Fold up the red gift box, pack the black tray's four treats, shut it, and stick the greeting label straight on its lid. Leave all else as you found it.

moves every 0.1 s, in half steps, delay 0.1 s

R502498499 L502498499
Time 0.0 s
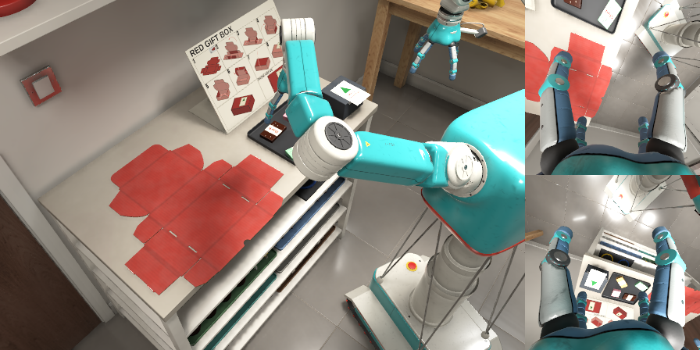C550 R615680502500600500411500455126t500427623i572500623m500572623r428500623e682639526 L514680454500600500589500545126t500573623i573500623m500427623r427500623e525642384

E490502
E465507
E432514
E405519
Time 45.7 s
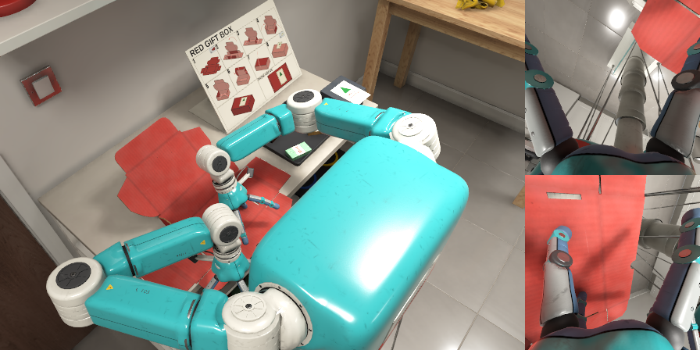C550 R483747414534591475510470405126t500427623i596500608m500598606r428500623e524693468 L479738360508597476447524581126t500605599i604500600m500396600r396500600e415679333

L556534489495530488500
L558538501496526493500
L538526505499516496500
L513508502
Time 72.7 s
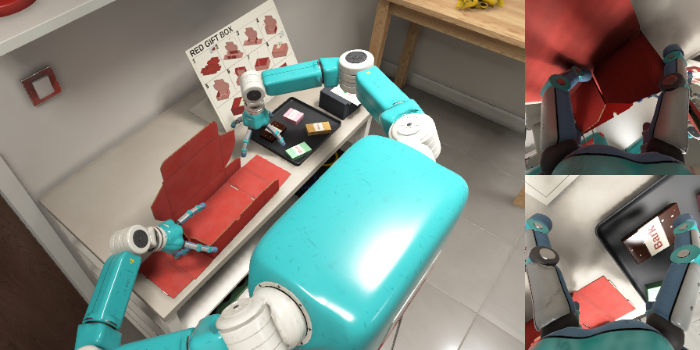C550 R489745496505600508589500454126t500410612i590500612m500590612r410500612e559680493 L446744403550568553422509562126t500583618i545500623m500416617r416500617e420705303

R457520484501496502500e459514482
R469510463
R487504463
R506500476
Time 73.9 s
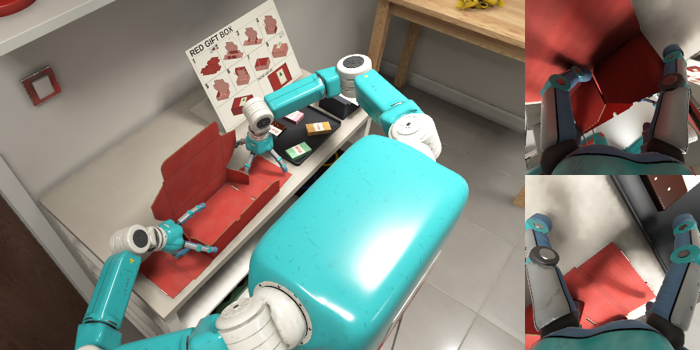C550 R492749474500599513585507448126t500410612i590500612m500590612r412500613e559684493 L446744403550568553422509562126t500583618i545500622m500416617r416500617e420705303

R476498450504504505500
R468496459504504505500r498500498
R469496469503508503500r497500498
R481496477503518503500
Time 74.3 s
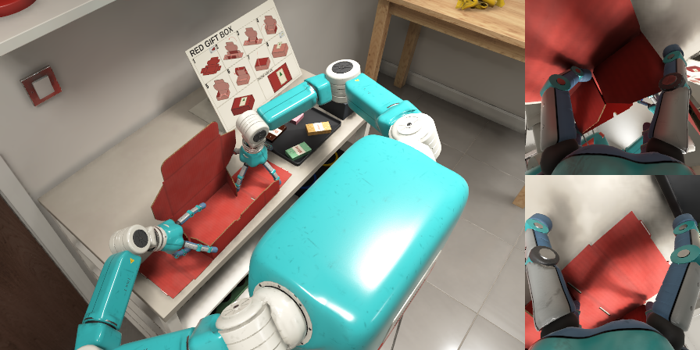C550 R487749463498599516582511444126t500410612i590500612m500590612r412500613e551686490 L446744403550568553422509562126t500583618i545500622m500416617r416500617e420705303

R489496481503524503500r496500498
R492496481501524502500r497500498
R493496482501524502500
R493498485501526502500
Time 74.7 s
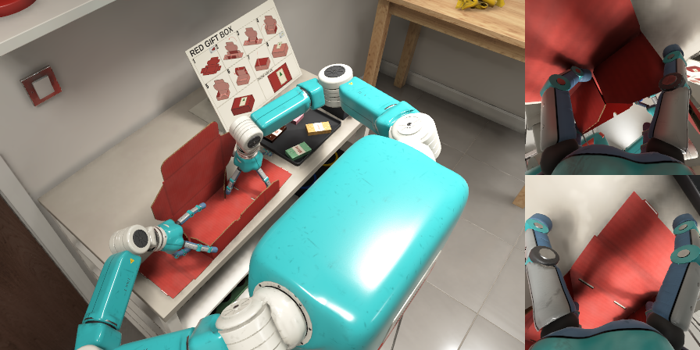C550 R484749459500598518571513431126t500410612i590500612m500590612r410500612e546687487 L446744403550568553422509562126t500583618i545500622m500416617r416500617e420705303

R494498487503526500500
R496498485503524500500r499500499
R493496485501526502500
R490496485500532500500
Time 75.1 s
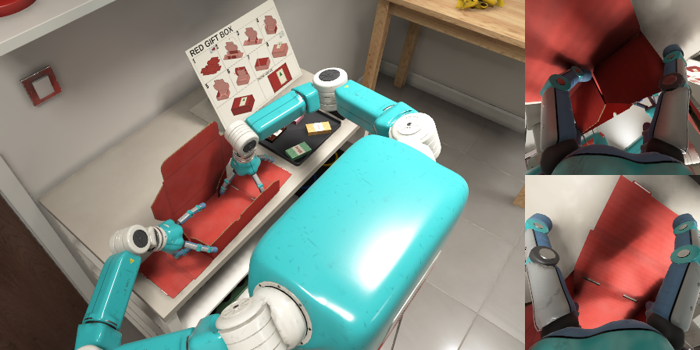C550 R483749456503598519557515419126t500410612i590500612m500589612r409500611e542688484 L446744403550568553422509562126t500583618i545500622m500416617r416500617e420705303

R495492491499524498500r500500499
R508480504497500497500r500500499
R518472511496484495500r499500499
R520472512495480494500
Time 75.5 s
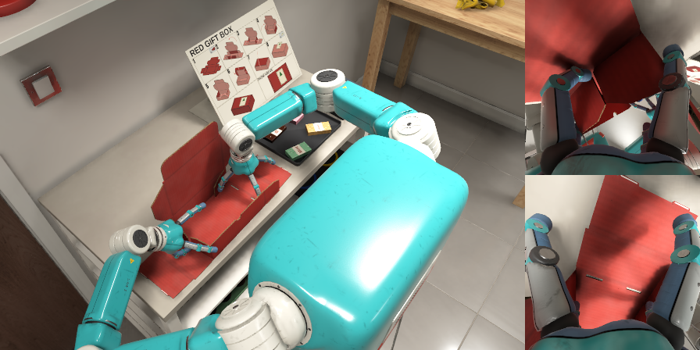C550 R482747455506598518548513413126t500410612i590500612m500589612r412500613e541689483 L446744403550568553422509562126t500583618i545500622m500416617r416500617e420705303

R524466513495476494500
R529454522494470492500m500503498
R531450524492478491500m500504497
R526454515491496489500m500505497r497500499
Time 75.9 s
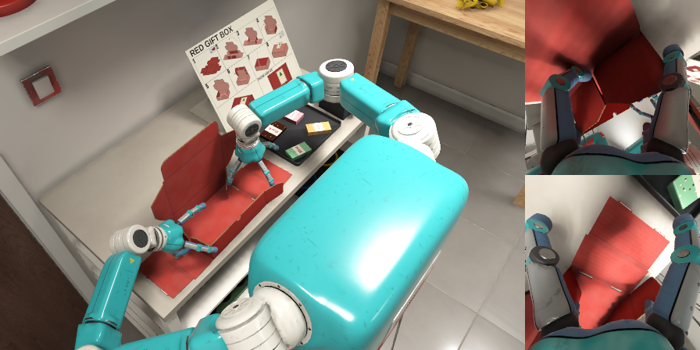C550 R489738460508599515565506424126t500410612i590500612m500587614r411500612e546683487 L446744403550568553422509562126t500583618i545500622m500416617r416500617e420705303

R536462506494504492500m500503498r499500499
R564476501496500498500m500501500r500500501
R585486496496496501500m500499501r501500501
R590492492495498504500
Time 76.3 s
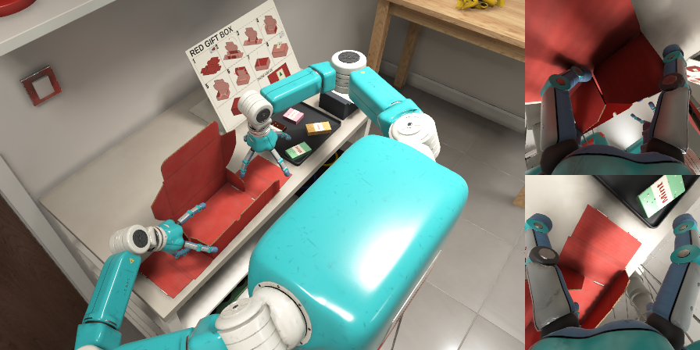C550 R500732461511599510566500425126t500410612i590500612m500591611r409500612e553679491 L446744403550568553422509562126t500583618i545500622m500416617r416500617e420705303

R586496484495500504500r501500500
R586500477497502503500
R583508477497504503500
R574520479
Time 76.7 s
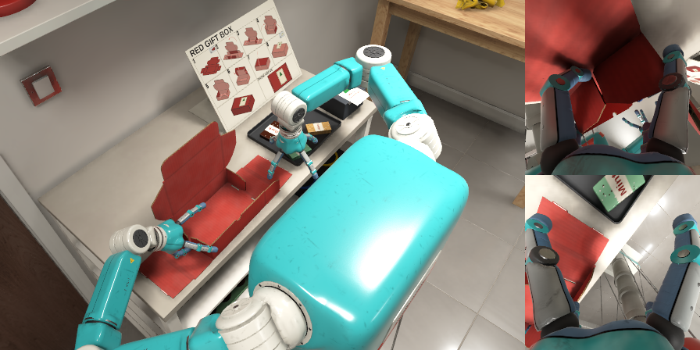C550 R517731457509599508566500425126t500410612i590500612m500590612r411500612e570678496 L446744404550568553422509562126t500583618i545500622m500416617r416500617e420705303

R555538485498502501500
R529560494
R510554502
R501526502
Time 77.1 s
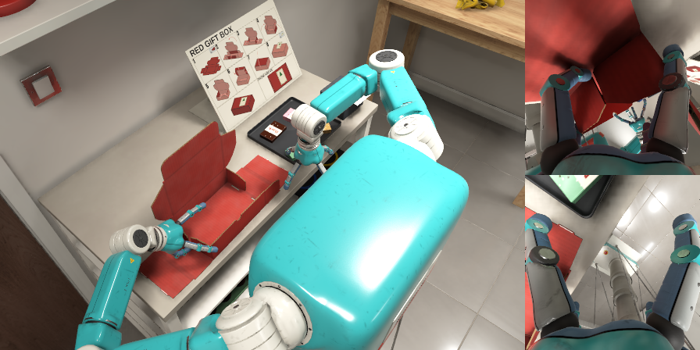C550 R529742454507600507565500424126t500410612i590500612m500590612r411500612e581682496 L446744404550568553422509562126t500583618i546500622m500416617r416500617e420705303

hold
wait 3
R500498500
R498498501
hold
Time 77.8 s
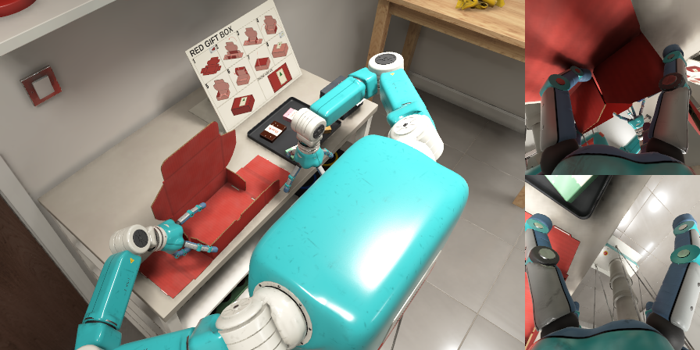C550 R529743454507600507565500424126t500410612i590500612m500590612r411500612e581684496 L446744404550568553422509562126t500583618i546500622m500416617r416500617e420705303

hold
hold
R496510501
R491524505
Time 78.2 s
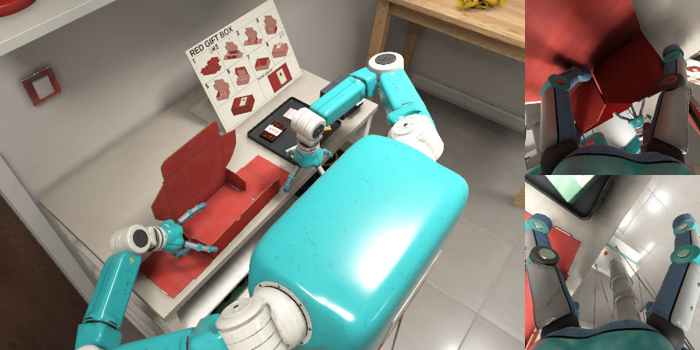C550 R528744455507600507565501424126t500410612i590500612m500590612r411500612e581684496 L446744404550568553422509562126t500583618i546500622m500416617r416500617e420705303

R488528505
R490524506
R488512510
R485502516
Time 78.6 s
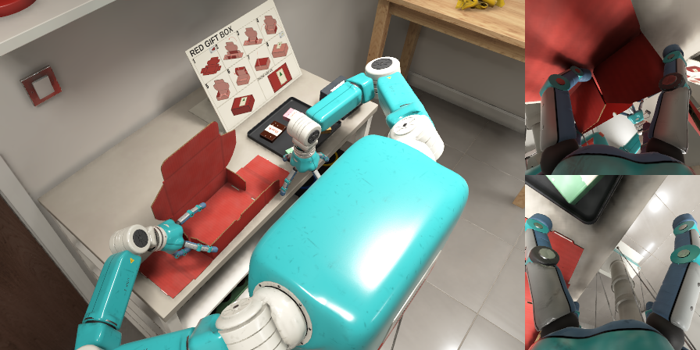C550 R526750456507600507565500424126t500410612i590500612m500590612r411500612e580688495 L446744404550568553422509562126t500583618i546500622m500416617r416500617e420705303

R471496527500498500500
R454496536500494500500
R445496528502492499500
R442496515502492499500
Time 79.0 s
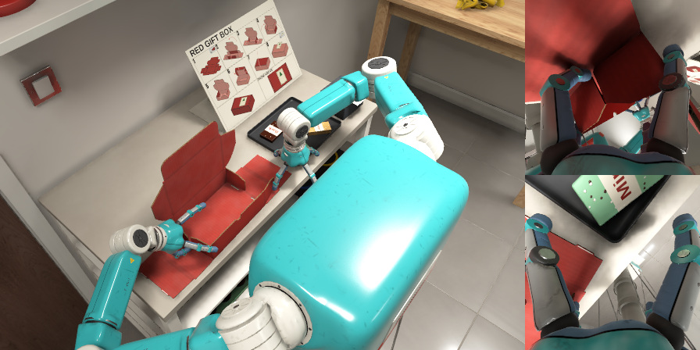C550 R518750462508599507567500426126t500410612i590500612m500590612r411500612e577687495 L446744404550568553422509562126t500583618i546500622m500416617r416500617e420705303

R442496502502492499500
R441496492502492499500r498500499
R446496480501492502500
R451496470501490502500
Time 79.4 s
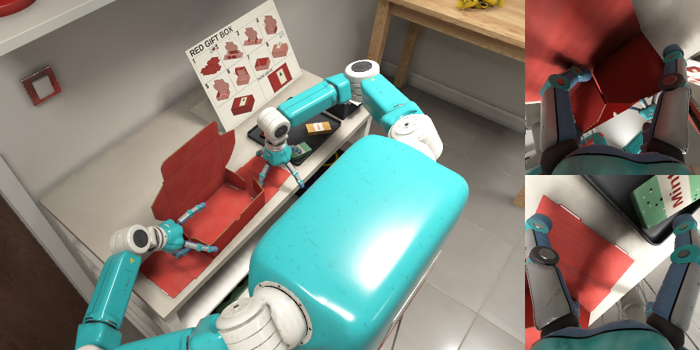C550 R507749463509599508571499430126t500410612i590500612m500590612r412500613e565688493 L446744404550568553422509562126t500583618i546500622m500416617r416500617e420705303

R461496463502488499500e447502484 L500506497499500498500
R471496459502488499500r497500498e453498485
R482496457500488500500
R491498458500488500500r497500498
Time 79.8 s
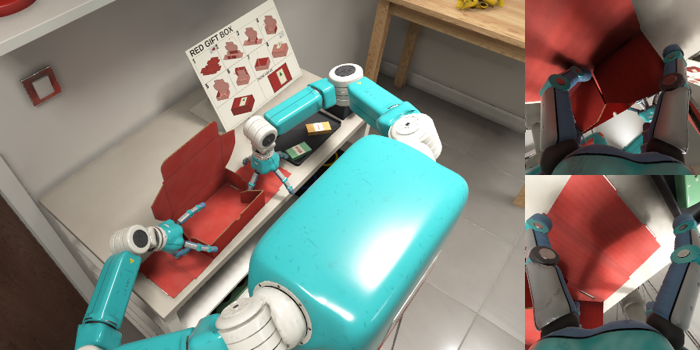C550 R498749455508599510577500436126t500410612i590500612m500590612r412500613e554689490 L446744404550568553422509562126t500583618i546500622m500416617r416500617e420705303

R499498462502488499500r497500498
R506496466502490499500
R511496473500492500500
R512496480
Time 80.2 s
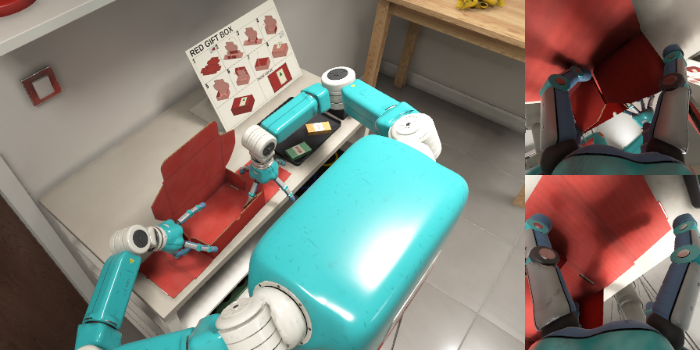C550 R498749447508599511582500443126t500410612i590500612m500590612r410500612e549690487 L446744404550568553422509562126t500583618i546500622m500416617r416500617e420705303

R506486498
R499476514502500499500 Li506500501
R494470524 Li508500501
R494470526502502499500
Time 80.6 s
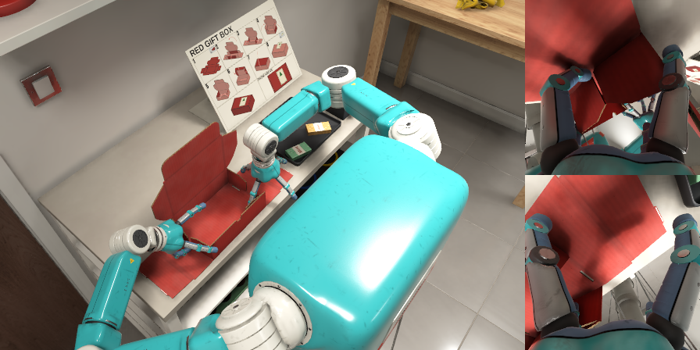C550 R498746447508599512583500444126t500410612i590500612m500590612r409500611e549689488 L446744403550568553422509562126t500582618i545500622m500416616r416500617e420705303

R497460534502504499500 L500506500i511500501m500508504
R500450540502506499500 Li514500500
R507450533502508499500r501500500 Li517500499m500509504
R512458527503506497500r501500501
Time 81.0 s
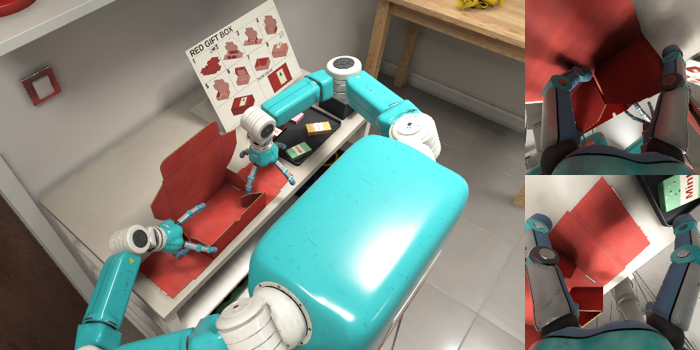C550 R498738454509599513581500441126t500410612i590500612m500590612r409500611e551683490 L446744403550568553422509562126t500582619i545500623m500416617r416500617e420705303

R519470547507504496500
R522480573510504494500e533466514
R525484576506510492500e536456514
R520486561500518494500
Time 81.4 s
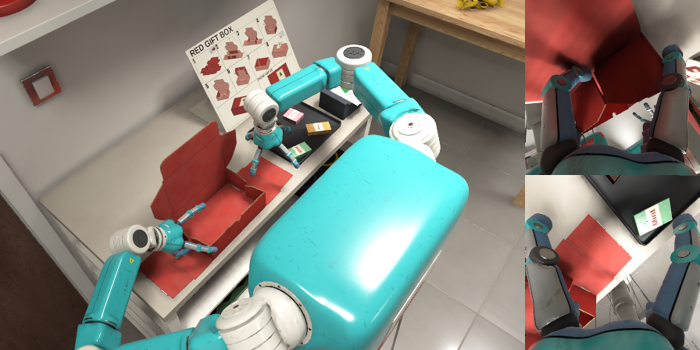C550 R502731467514598517578500437126t500410612i590500612m500590612r410500612e557676493 L446744403550568553422509562126t500582618i545500623m500417617r416500617e420705303

R513492534494526500500
R508498509490530503500
R503500497487532503500
R502500493487532503500
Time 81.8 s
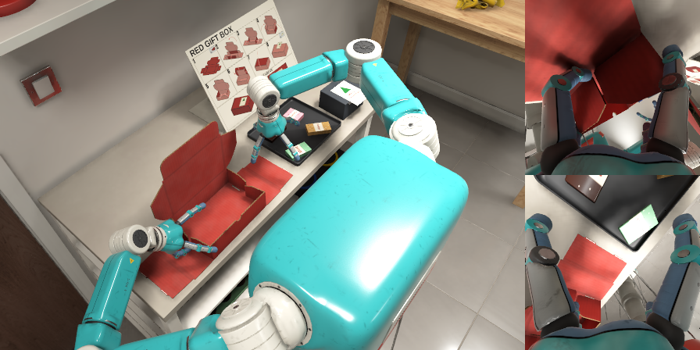C550 R505730473517598509564496423126t500410612i590500612m500590612r410500612e563673494 L446744403550568553422509562126t500582618i545500623m500417616r416500617e420705303

R501500492487532503500
R502500490485534504500
R502500490487534506500
R501500492487532506500
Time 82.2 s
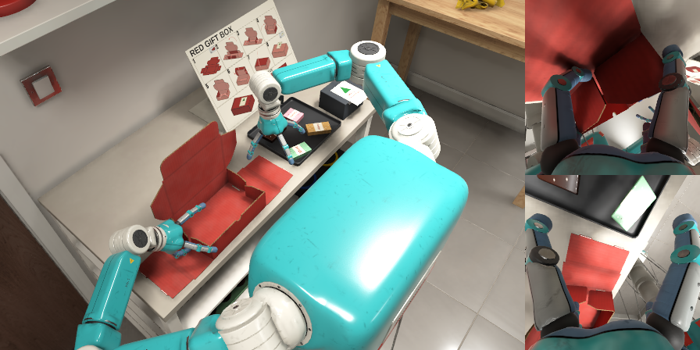C550 R505730471514599495543489410126t500410612i590500612m500590612r410500612e566675495 L446744403550568553422509562126t500582618i545500623m500417616r416500617e420705303

R501500492485532504500
R501502492487532503500
R502502490487532503500
R502500490485532504500
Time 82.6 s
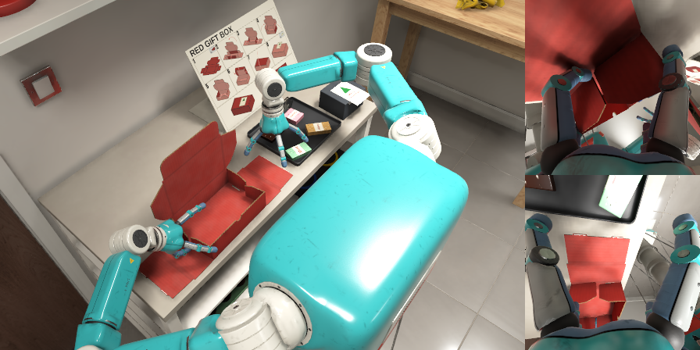C550 R505731468508598482520481404126t500410612i590500612m500590612r410500612e570677496 L446744403550568553422509562126t500582618i545500623m500417616r416500617e420705303

R504500492487532506500
R504500492487532506500
R502500490485532504500
R502502490485532504500
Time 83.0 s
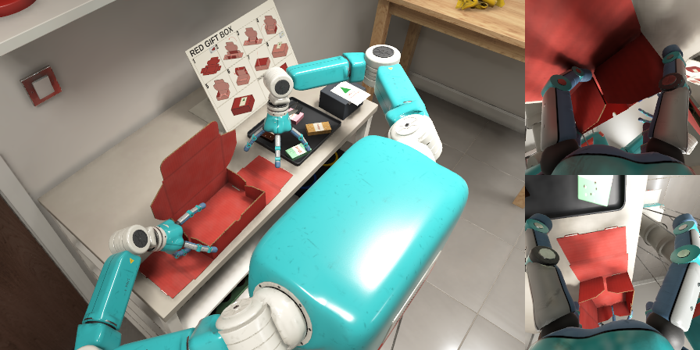C550 R505732466498596471497471404126t500410612i590500612m500590612r410500612e576679496 L446744403550568553422509562126t500582618i545500623m500417616r416500617e420705303

R501502492487534503500
R504500492487534503500
R504500492485532504500
R502500490487532506500
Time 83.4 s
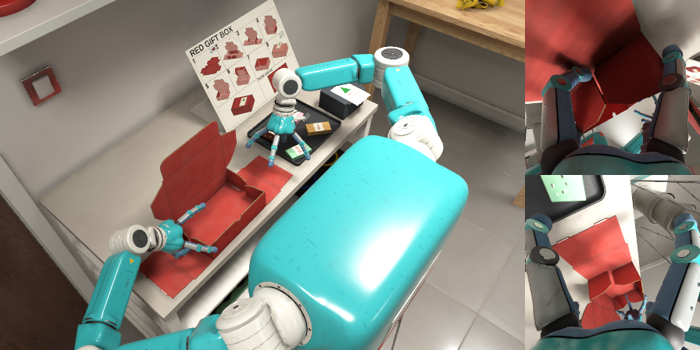C550 R506732464487592463474461412126t500410612i590500612m500590612r410500612e583680496 L446744403550568553422509562126t500582618i545500623m500417616r416500617e420705303

R502502490487532506500
R502502490485532504500
R502502490485532504500
R504500492488530505500
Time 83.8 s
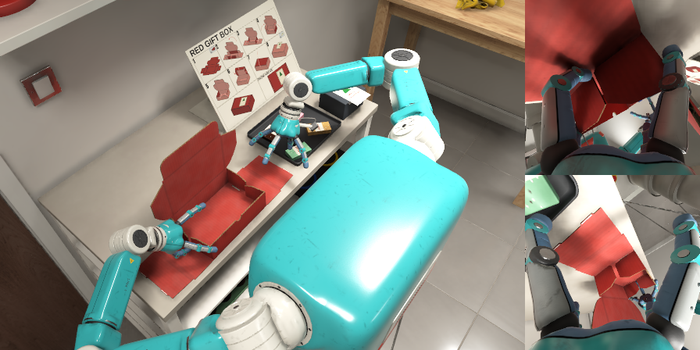C550 R506733462475588459458452423126t500410612i590500612m500590612r410500612e590681496 L446744403550568553422509562126t500582618i545500623m500417616r416500617e420705303

R503498495493518504500
hold
hold
Lt500507495i507500500m500505504
